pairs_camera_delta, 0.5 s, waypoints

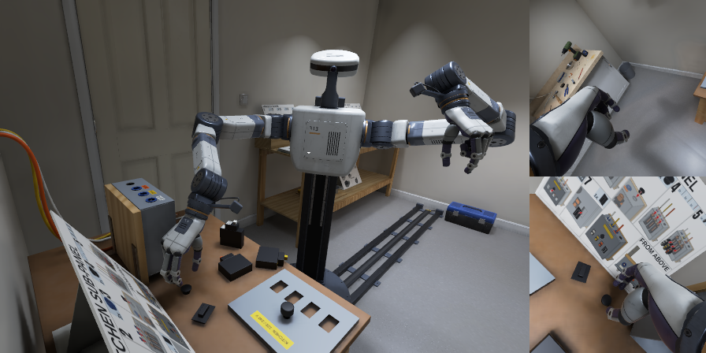R -192 236 650, -5 95 32, -52 25 -82, 43, tips 15 18 124, 24 76 126, 6 76 126, -10 40 66, -21 39 59. L 471 -29 648, -4 95 32, -27 -32 91, 26, tips 15 -19 125, 15 -75 125, 6 -43 74, -10 -40 66, -22 -39 59. Base. Camera 497, 4 -95 -32

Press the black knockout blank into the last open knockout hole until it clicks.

R: position x=-2 y=+26 z=+10 rotation rx=+0.0 ry=+0.0 rz=+0.0 grip=+1 thumb thumb_x=+0 thumb_y=+0 thumb_z=+0 middle middle_x=+0 middle_y=+0 middle_z=+0 ring ring_x=+0 ring_y=+0 ring_z=+0 little little_x=+0 little_y=+1 little_z=+0 | L: position x=+0 y=+0 z=+0 grip=+1 thumb thumb_x=+0 thumb_y=+0 thumb_z=+0 index index_x=+0 index_y=+0 index_z=+0 middle middle_x=+0 middle_y=+0 middle_z=+0 ring ring_x=+0 ring_y=+0 ring_z=+0 little little_x=+0 little_y=+0 little_z=+0
